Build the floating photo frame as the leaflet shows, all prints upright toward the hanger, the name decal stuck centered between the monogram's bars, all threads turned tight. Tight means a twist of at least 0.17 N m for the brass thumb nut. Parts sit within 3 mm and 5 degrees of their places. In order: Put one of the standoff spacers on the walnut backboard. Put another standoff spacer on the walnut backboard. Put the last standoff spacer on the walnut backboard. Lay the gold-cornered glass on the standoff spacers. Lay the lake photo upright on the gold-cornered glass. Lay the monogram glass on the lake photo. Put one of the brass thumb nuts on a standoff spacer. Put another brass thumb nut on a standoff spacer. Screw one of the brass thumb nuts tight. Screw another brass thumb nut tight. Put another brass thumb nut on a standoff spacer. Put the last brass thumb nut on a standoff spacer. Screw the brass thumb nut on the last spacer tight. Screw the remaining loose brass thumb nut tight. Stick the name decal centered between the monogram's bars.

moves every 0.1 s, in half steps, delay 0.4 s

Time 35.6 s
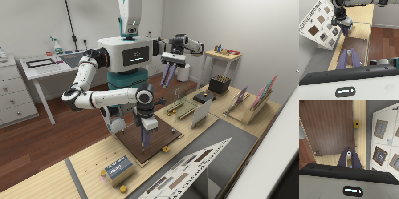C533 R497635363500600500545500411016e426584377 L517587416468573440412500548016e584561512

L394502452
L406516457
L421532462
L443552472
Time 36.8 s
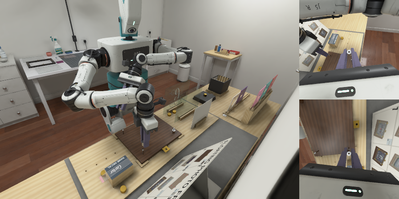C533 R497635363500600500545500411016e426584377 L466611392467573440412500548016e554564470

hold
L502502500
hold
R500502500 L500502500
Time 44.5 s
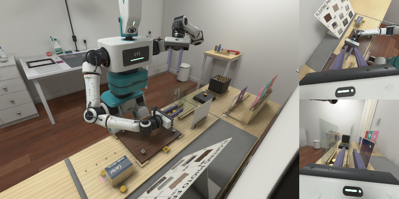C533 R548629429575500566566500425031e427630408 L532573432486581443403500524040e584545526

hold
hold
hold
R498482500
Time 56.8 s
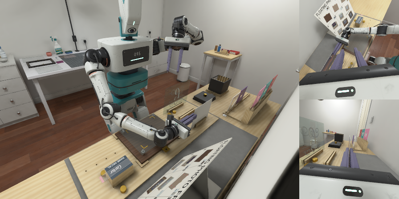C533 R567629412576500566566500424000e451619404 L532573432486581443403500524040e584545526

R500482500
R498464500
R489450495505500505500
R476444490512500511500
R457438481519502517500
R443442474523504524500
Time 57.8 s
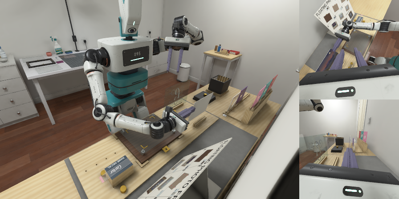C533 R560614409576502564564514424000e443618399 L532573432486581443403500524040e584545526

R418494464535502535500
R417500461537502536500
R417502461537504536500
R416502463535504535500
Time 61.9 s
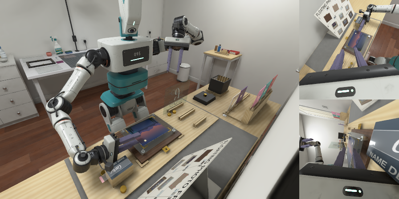C533 R490638376573523565483597485030e396605390 L532573432486581443403500524040e584545526

R504510501461500544500
R502508500472500532500
R500506500483500521500
hold
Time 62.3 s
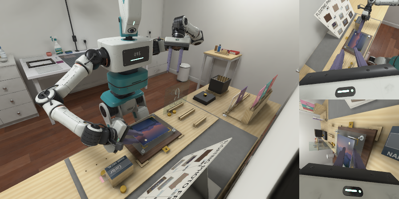C533 R491640378557565551452576457030e391593386 L532573432486581443403500524040e584545526

R497500497
R495500495500500500500
R495500495
hold
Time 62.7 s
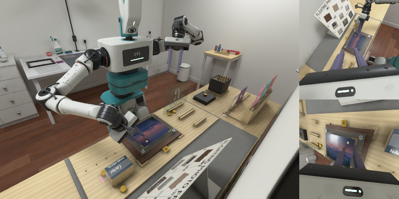C533 R491641378541584536437555444030e395589383 L532573432486581443403500524040e584545526

hold
hold
R502496507
R507492514
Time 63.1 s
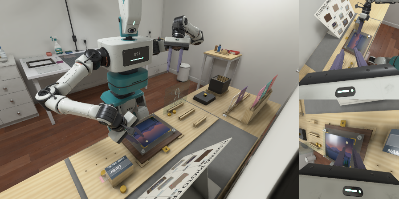C533 R491641377541584536437554444030e395588383 L532573432486581443403500524040e584545526

R511494523
R515500532
R516504537
R515504532
R509506521
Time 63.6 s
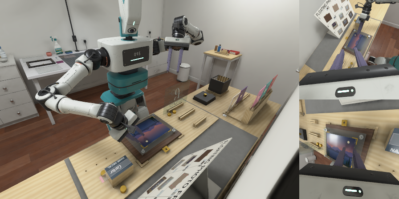C533 R491640379541584536437554444030e395588383 L532573432486581443403500524040e584545526

R504510507
R499508498
R498504493
hold
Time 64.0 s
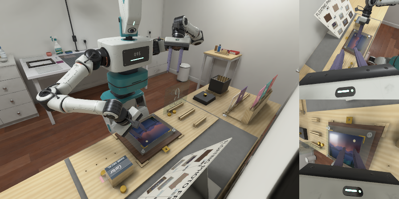C533 R495641386541584536437554444030e395589383 L532573432486581443403500524040e584545526

hold
hold
R499486498
R500468500499500498500
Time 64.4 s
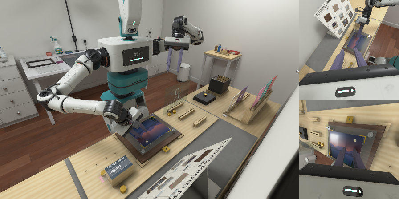C533 R495641386541584536437555444029e395590383 L532573432486581443403500524040e584545526

R511458513495494486500
R519462531490486473500
R530476548486478457500
R537488558482474446500
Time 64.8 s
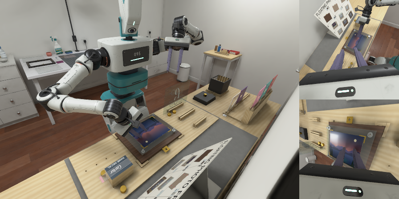C533 R495639386541584536438555444030e395589383 L532573432486581443403500524040e584545526

R538492563479472443500
R538492565479472443500
R537492567479472441500
R536492566479472441500
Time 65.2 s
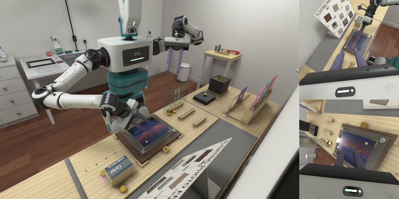C533 R500633394556575535460562433030e390588385 L532573432486581443403500524040e584545526

R535490568479470443500
R533490568479470443500
R533492568479472441500
R531492567479472441500
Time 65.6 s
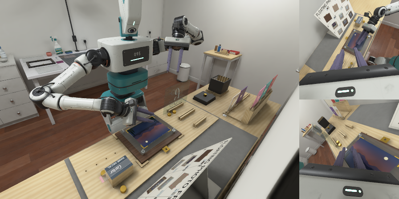C533 R508631408576552539503558418030e382592390 L532573432486581443403500524040e584545526

R529492569479470443500
R527492568478472445500
R520494554484478457500
R513496538489484471500
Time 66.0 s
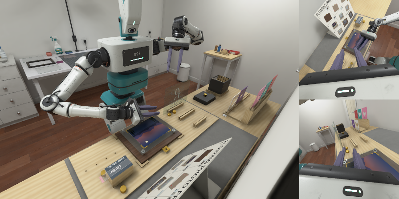C533 R515629424583524551542535416030e384606397 L532573432486581443403500524040e584545526

R506498520494492484500
hold
hold
hold
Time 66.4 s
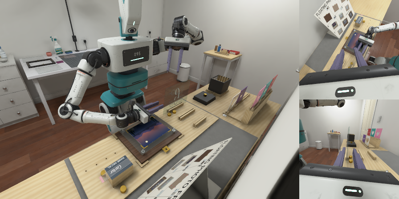C533 R520628436576502565565504424030e394624408 L532573432486581443403500524040e584545526

R514502512
R525502523
R534502529
R538502532
R536502529
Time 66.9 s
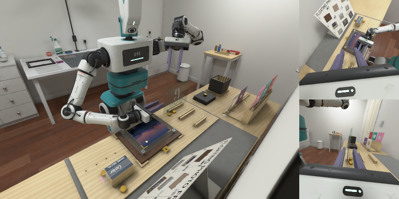C533 R520627438575500566566500425030e397626410 L532573432486581443403500524040e584545526

R529502525
R515500514
hold
R500500500
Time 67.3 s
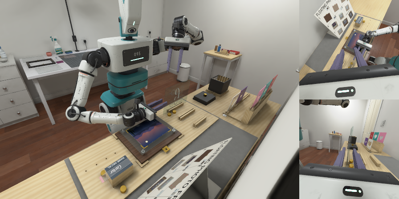C533 R527628444575500566566500425030e403629410 L532573432486581443403500524040e584545526

R500500500500500500470
hold
hold
hold
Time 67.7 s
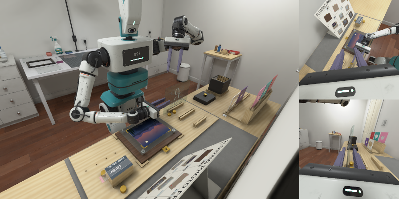C533 R531628447575500566566500425030e406630411 L532573432486581443403500524040e584545526

hold
hold
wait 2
R500482502
R496464499502500500500
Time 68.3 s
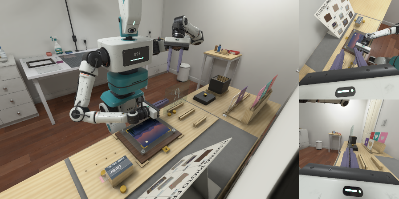C533 R531628447575500566566500425004e406630411 L532573432486581443403500524040e584545526

R486450488510498502500
R473454477521498507500
R452470462533498518500
R433486447541498526500
R430496432541502528500
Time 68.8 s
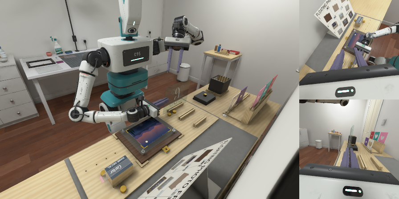C533 R531625447575502566566500425004e405629409 L532573432486581443403500524040e584545526

R430498432540502530500
R430498432540500532500e444450484
R430498430540500532500e452448484
R438500425540502532500e460454488
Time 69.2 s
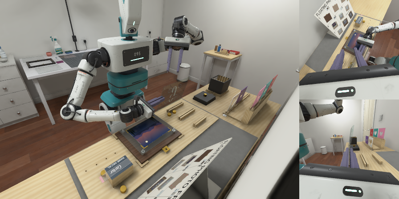C533 R521620438575501567564524427004e397623405 L532573432486581443403500524040e584545526

R443504422540502532500e472458487
R449510420539504534500
R456512417539504536500
R463516413536504538500
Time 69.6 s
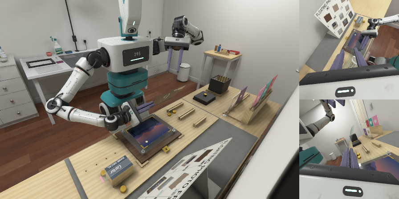C533 R506620423575502567553559439004e384611401 L532573432486581443403500524040e584545526

R469518408536506538500
R473520407536506538500
R474520411535506535500
R478516427528506529500
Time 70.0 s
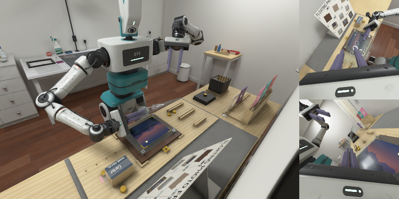C533 R494623406575505566530586459004e380602397 L532573432486581443403500524040e584545526

R484512445522506520500
R492504471514504510500
hold
R500494498503500497500
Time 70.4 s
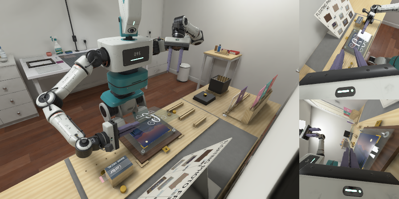C533 R488628387574513566500598481004e386600392 L532573432486581443403500524040e584545526

R500494498503500495500
hold
R500498500505500495500
R500504502505502495500
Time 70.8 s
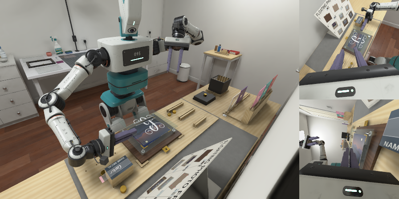C533 R486630379574516565488599490004e389600391 L532573432486581443403500524040e584545526

R500508502503504495500
R498506501
hold
hold
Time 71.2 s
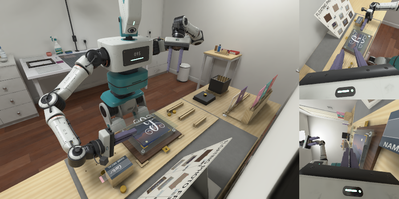C533 R486630379574514565489599491004e389600391 L532573432486581443403500524040e584545526

hold
hold
hold
R501494502
